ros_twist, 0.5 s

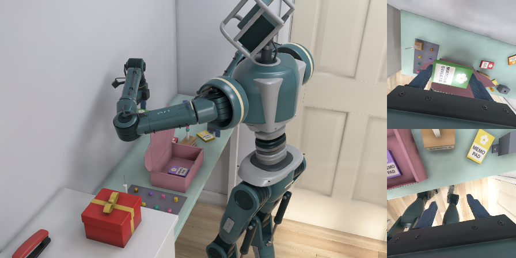R 290 -81 135, 0 0 -100, 40 -92 0, 71. L 437 259 300, 0 1 -100, 44 -90 -1, 83. Base. Camera -817 1281 1222, 58 -62 -53, -73 -68 0

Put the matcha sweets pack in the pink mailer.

right_twist: {linear: {x: 0.000, y: 0.000, z: 0.000}, angular: {x: 0.00, y: 0.00, z: 0.00}}
right_gripper: {position: 0.071}
left_twist: {linear: {x: -0.135, y: -0.151, z: 0.098}, angular: {x: 0.00, y: 0.00, z: -0.06}}
left_gripper: {position: 0.073}
cmd_vel: {linear: {x: 0.000, y: 0.000}, angular: {z: 0.000}}
